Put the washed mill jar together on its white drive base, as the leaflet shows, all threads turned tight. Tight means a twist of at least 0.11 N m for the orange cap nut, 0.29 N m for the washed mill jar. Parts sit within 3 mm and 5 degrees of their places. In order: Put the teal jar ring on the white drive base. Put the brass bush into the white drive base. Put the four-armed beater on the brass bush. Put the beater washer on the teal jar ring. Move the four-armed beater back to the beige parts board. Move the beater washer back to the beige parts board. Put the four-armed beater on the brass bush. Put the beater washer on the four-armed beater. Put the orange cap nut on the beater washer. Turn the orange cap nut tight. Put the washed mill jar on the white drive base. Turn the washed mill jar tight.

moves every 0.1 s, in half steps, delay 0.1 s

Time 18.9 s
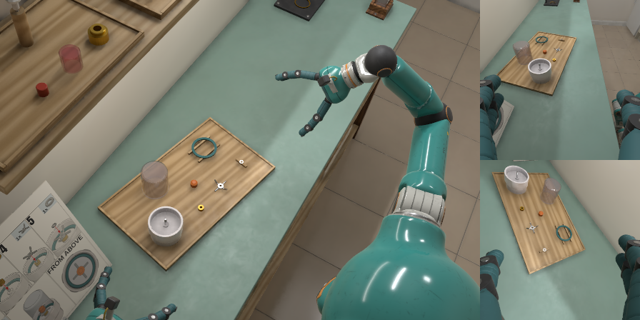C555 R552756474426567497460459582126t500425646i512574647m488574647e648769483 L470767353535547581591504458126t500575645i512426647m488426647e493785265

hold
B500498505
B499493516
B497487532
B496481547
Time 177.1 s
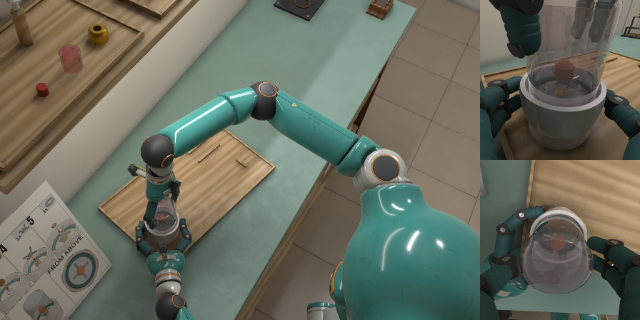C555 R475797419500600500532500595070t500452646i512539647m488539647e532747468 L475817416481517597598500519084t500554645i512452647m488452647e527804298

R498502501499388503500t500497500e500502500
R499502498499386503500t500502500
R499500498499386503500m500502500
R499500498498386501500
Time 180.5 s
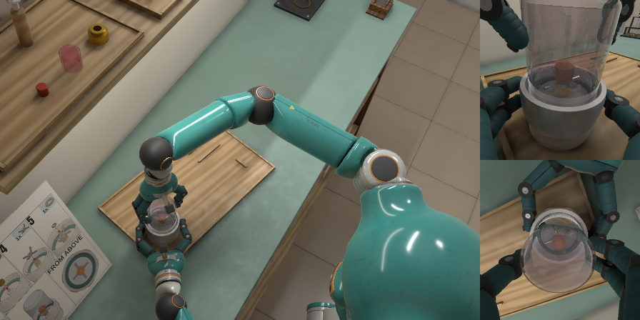C555 R474798419500600501412500452064t500456645i512539646m488538647e531750467 L475817416481517597598500519084t500554645i512452647m488452647e527804298

R500500500501542497500
R498500501501578497500
R498500501500560500500
R499500503500524500500
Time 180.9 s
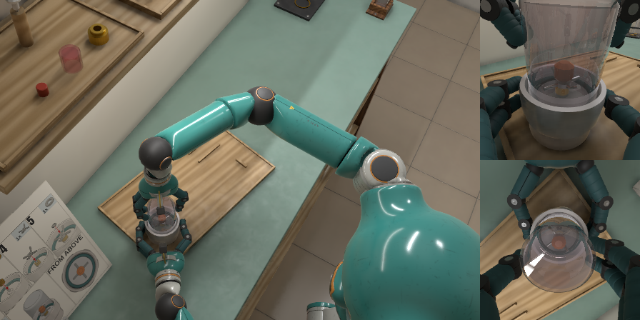C555 R474798419500600501401501483064t500456645i512538646m488537647e531750467 L475817416482517597598500518084t500553645i512452647m488452647e527804298

R499500503500508500500
hold
hold
R498500501500502500500t500514499i500490499m500490499 L497502499500496500500t500478500i500516499m500519499
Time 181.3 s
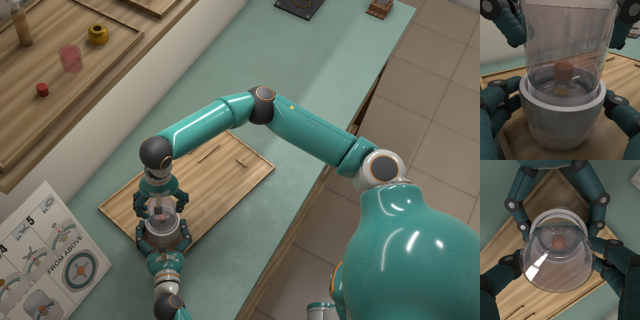C555 R475798419500600500401500486064t500456645i512538647m488537647e531750467 L475817416483517597599500517084t500553645i512452647m488452647e527805298

R498500501500500500500t500505500i500497500m500497500 L497502499500498500500t500492500i500506500m500506500
R500498500500498500500t500499500i500501500m500501500 L497500499500496500500t500501500i500499500m500499500
R500492500500498500500t500498500i500502500m500502500 L500498496500494500500t500502500i500498500m500498500
R499472498t500497500i500503500m500503500 L503494479500494500500t500503500i500497500m500497500
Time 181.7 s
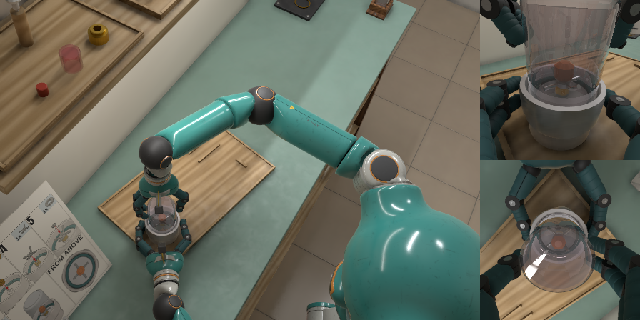C555 R474798419500600500401500483067t500454646i512539647m488538647e531750467 L475817416483517597599500517088t500555645i512451647m488450647e528805299

R502448499501500502500t500496500i500504500m500504500e503470496 L507492456t500503500i500496500m500496500
R513428500501500506500t500488500i500514500m500515500e511460508 L512488436t500509500i500488500m500488500
R527424500501500515500i500515500m500516500e524462526 L515486425t500507500m500490500
R547446503499500530500t500494500i500511500e545472558 L515486427
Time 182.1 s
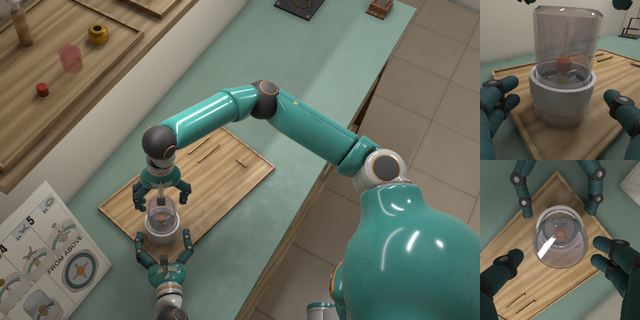C555 R476786419497600501401497483084t500446646i512548647m488547647e532745467 L477815406481517597598500519102t500562645i512443647m488442647e529803289

R561472505498500539500 L512488436t500501500
R568484506499502541500 L510488445
R560490503499502537500 L510490454t500499500
R544494502498500526500 L507494465501500502500
